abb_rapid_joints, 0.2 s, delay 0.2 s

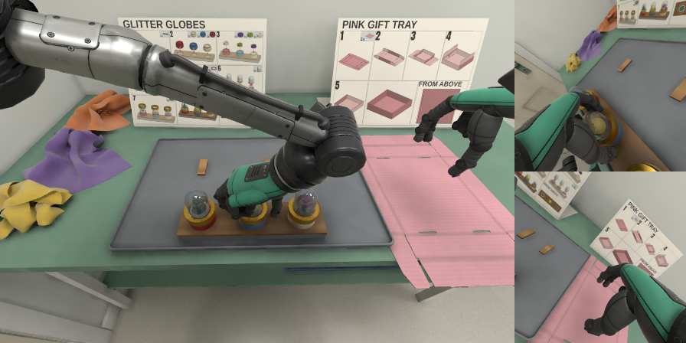R joints 145 93 -116 132 -103 74 -142, 453 -311 172, 0 0 -100, 100 5 0, 69, tips 15 5 124, 24 89 125, 6 89 126, -10 40 66, -22 40 59. L joints 123 5 -111 104 100 -104 168, 408 9 68, 0 0 -100, -24 -97 0, 69, tips 15 -5 124, 24 -89 125, 6 -89 126, -10 -40 66, -22 -39 60. Torso joints 176. Base. Head 0 35. Camera 179 -1 418, 68 0 -74, 0 -100 0
T_ROB_R: MoveAbsJ [145.3,92.9,-116.4,131.7,-102.7,74.0,-142.2], vmax, fine, tool0;
T_ROB_R: g_MoveTo 69.0;
T_ROB_R: Set_thumb [14.6,4.7,124.5];
T_ROB_R: Set_index [24.2,88.7,125.4];
T_ROB_R: Set_middle [6.4,88.7,125.6];
T_ROB_R: Set_ring [-9.7,40.4,65.9];
T_ROB_R: Set_little [-21.6,39.6,59.0];
T_ROB_L: MoveAbsJ [123.5,4.5,-111.4,103.6,99.9,-103.5,168.2], vmax, fine, tool0;
T_ROB_L: g_MoveTo 69.2;
T_ROB_L: Set_thumb [15.0,-4.7,124.4];
T_ROB_L: Set_index [23.5,-88.6,125.3];
T_ROB_L: Set_middle [5.8,-89.3,125.5];
T_ROB_L: Set_ring [-10.3,-40.0,66.3];
T_ROB_L: Set_little [-21.6,-38.8,59.6];
Set_torso [175.6];
Set_base [0.0,0.0,0.0];
Set_head [-0.1,35.1];

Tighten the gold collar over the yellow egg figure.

T_ROB_R: MoveAbsJ [145.4,93.0,-116.3,131.7,-102.7,74.0,-142.2], vmax, fine, tool0;
T_ROB_R: g_MoveTo 69.2;
T_ROB_R: Set_thumb [14.9,4.3,124.3];
T_ROB_R: Set_middle [6.4,88.5,125.6];
T_ROB_R: Set_ring [-9.7,39.8,66.3];
T_ROB_R: Set_little [-21.4,39.6,59.1];
T_ROB_L: MoveAbsJ [123.5,4.5,-111.3,103.6,99.9,-103.6,167.9], vmax, fine, tool0;
T_ROB_L: g_MoveTo 60.2;
T_ROB_L: Set_thumb [15.0,-11.7,124.4];
T_ROB_L: Set_index [23.5,-81.6,125.3];
T_ROB_L: Set_middle [6.8,-82.3,125.6];
T_ROB_L: Set_ring [-10.3,-40.0,66.4];
T_ROB_L: Set_little [-21.1,-38.8,59.1];
Set_base [0.0,-0.1,0.0];
Set_head [-0.2,35.2];
